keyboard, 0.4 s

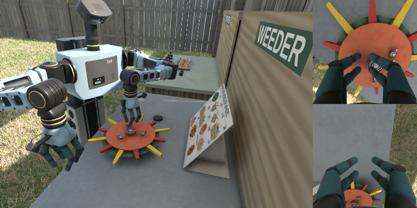R -264 421 419, 1 100 -2, -97 1 26, 30, tips 19 -23 131, 19 23 131, -19 23 131, -19 -23 131. L -106 494 774, 1 100 -1, 63 -1 -78, 15, tips 19 16 131, 19 -16 131, -19 -16 131, -19 16 131. Base. Camera 619, 1 46 89, 100 -3 0

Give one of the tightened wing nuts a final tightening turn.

R> x1 L> a8 w7 q1 x1
